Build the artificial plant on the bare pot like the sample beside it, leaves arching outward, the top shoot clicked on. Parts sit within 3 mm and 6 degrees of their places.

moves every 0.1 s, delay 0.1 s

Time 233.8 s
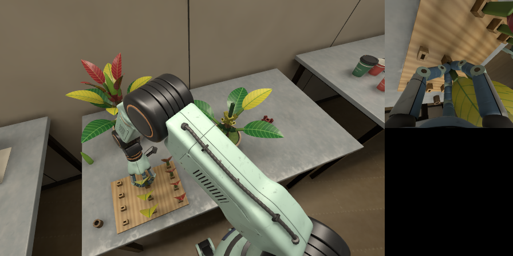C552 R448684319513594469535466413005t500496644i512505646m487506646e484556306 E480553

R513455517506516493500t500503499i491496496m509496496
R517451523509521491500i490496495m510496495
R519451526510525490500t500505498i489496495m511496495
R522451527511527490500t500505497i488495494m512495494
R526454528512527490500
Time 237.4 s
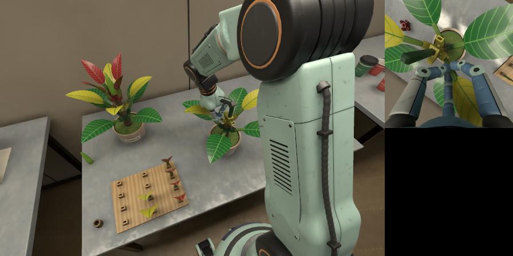C552 R525635368533594505412533467003t500496644i511505645m488505645e527521302 E480553

R501501500
hold
hold
R501501501496497501500
R503503502492494501500
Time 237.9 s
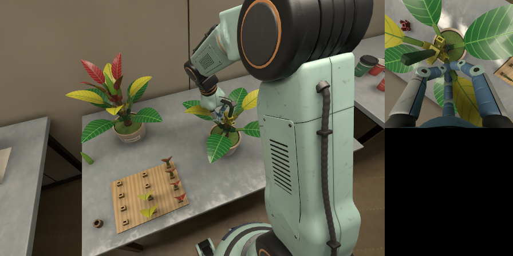C552 R525636368533594504412532465003t500496644i511505645m488505645e527522303 E480553

R504503503491492501500t500504498i488496494
R503503502491492501500
R503504502491493501500
R504504502491493501500
R504505502492493501500
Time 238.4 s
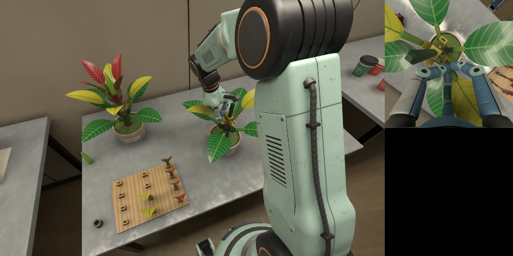C552 R527637369531595492418523448003t500496644i511506646m488504645e528526308 E480553

R503506502493493500500
R503505502494494500500i488493493m512498494
R502505502495495500500
Rm512500495
Rt500503499i491494495m508499497
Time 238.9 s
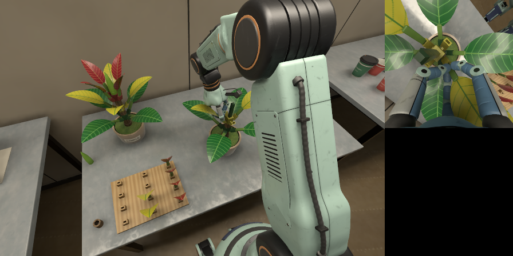C552 R528639370532594486423517438004t500496644i511506646m488503645e527529312 E480553

R500502500t500501499i497498498m503500499
Rt500499500i501501500m499501500
Rt500497500i502502500m498502500
Rt500495500i503502500m496503500
Rt500489501i504502500m495506501
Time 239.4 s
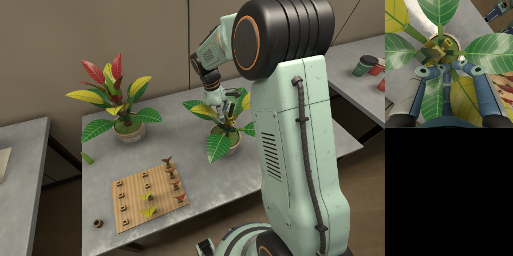C552 R528639370532594486423517438010t500493645i514508646m485504645e527529312 E480553

Rt500487502i504502500m495507502
Rt500492501i501501500m499504501
Rt500497501i499500500m502501501
hold
hold
hold
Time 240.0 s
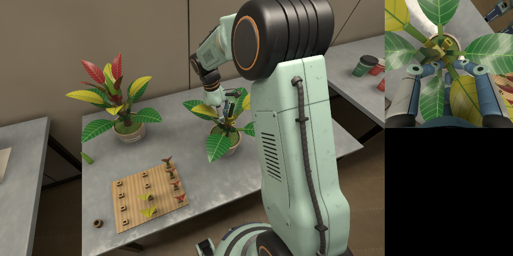C552 R528639370532594486423517438020t500482646i516509646m484509647e527529312 E480553

hold
R502489503
R504477506
R502465505
R496457501
R482452490500501499500
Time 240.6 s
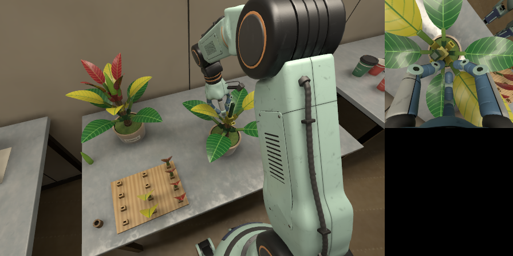C552 R529628371532594486423517438020t500482646i515509646m484509647e529525307 E480553

R469452478500504499500
R461463467501511499500
R457475460503519499500
R456492457504527498500
R456506455504534497500
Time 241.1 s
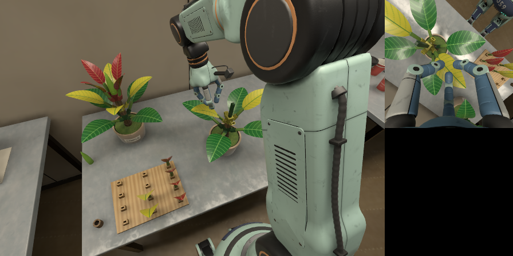C552 R510608356530594483412521456020t500482646i515509646m484509647e525517294 E480553

R459519456504537496500
R461525457505538495500
R463528461504538494500
R464531464504539493500
R467533470504537493500
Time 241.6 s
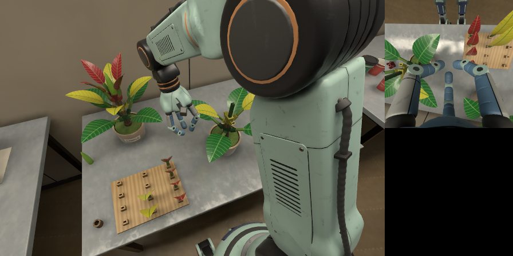C552 R489619333525593473408531523020t500482646i515509646m484509647e518518291 E480553

R469535474505536492500
R472537479505536491500
R474538483505535491500
R476538487505533491500
R478539489505533491500
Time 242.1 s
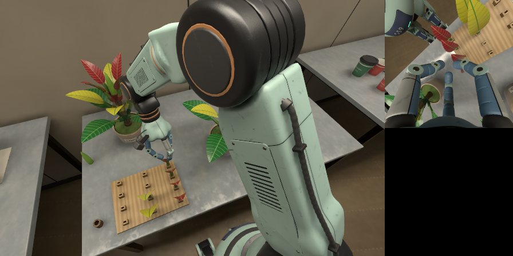C552 R473638321521592467448539576020t500482646i515509646m484509647e506526296 E480553

R479538491505532491500
R480537493504530490500
R479538493504531490500
R480538494505530490500
R480538493505530489500
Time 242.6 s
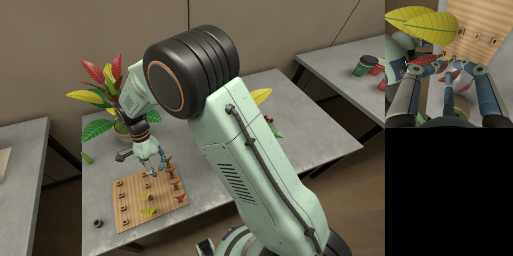C552 R462659317518591463508536593020t500482646i515509646m484509647e494540302 E480553

R480536493505529490500
R482534494504528491500
R484531494503525491500
R488522496503518494500
R492514497502511496500
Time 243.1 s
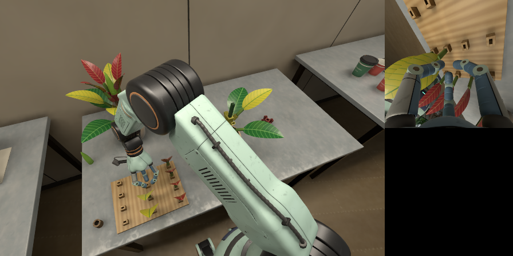C552 R452677313517590460557523578020t500482646i515509646m484509647e484554305 E480553

R497506499501505498500
hold
hold
R500499500500500501500
hold
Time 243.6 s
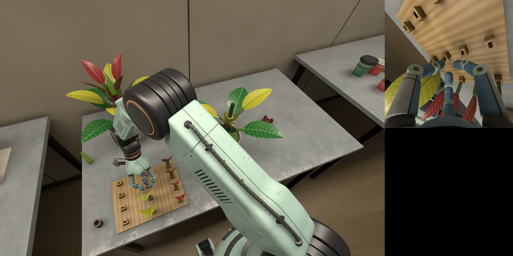C552 R451680313516590461563521574020t500482646i515509646m484509647e484555306 E480553

hold
hold
R503510493
R505519485
R505519484499500500500
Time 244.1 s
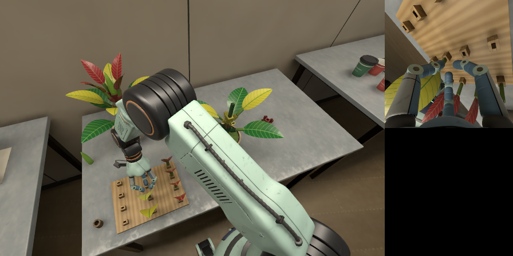C552 R452684310516590460563521574020t500482646i515509646m484509647e483557305 E480553

R504513487t500505500i496498500m504498500
R503507491
R501503496t500505500i496497500m504498500
R501501499t500499500i496497500m500499500
R501501499t500499500i496497500
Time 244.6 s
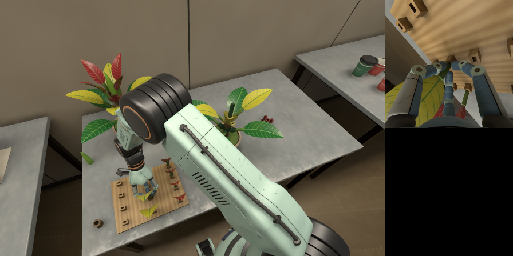C552 R453687306516590460563522574013t500486647i511506647m487508647e482558305 E480553

Ri496498500
R500499500i495498500
R500499500i495498500
Rt500501500i497498500m501499500
Rt500505498i496497497m506496497
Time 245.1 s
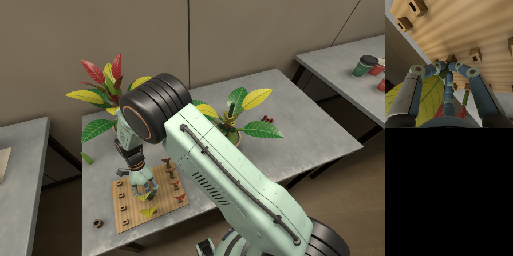C552 R453687306516590460563522574009t500484647i505503647m486508647e482558305 E480553

Rt500508496i493495494m511494494
R500498500t500510495i490494492m513492492
R501487500i492496494
R501473503500498500500i493497496m511492494
R504462517500491503500t500506497i497499498m507494496
